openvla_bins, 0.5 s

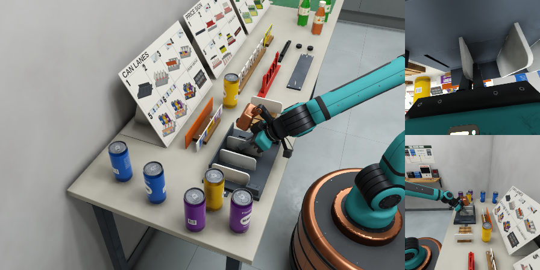R 132 33 1182, -64 34 68, -40 62 -68, 4. Camera 861, -1 -74 -67

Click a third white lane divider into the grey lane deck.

128 128 128 128 128 128 47
